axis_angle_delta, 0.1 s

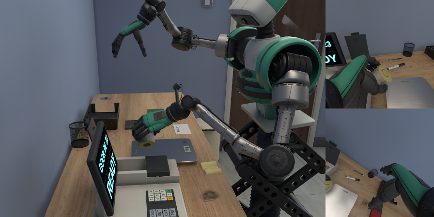R 556 -105 421, 0 0 -100, 100 0 0, 96, tips 15 -12 123, 21 106 124, 4 106 125, -13 107 122, -28 104 102. L 505 71 156, 27 -49 -83, -95 -25 -16, 56, tips 15 -12 124, 21 -83 126, 4 -84 126, -13 -83 122, -27 -79 109. Camera 535 1142 626, -8 -94 -33, -100 9 0

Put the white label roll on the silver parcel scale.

right position: 0.0 0.0 0.0
left position: -1.4 -2.7 -0.8; rotation: -0.95 -0.20 0.25 10.3; gripper: 4.2; thumb: 0.0 -2.1 -0.3; index: -0.1 1.2 -0.1; middle: 0.0 0.8 -0.1; ring: 0.0 0.2 0.0; little: 0.0 0.0 0.0
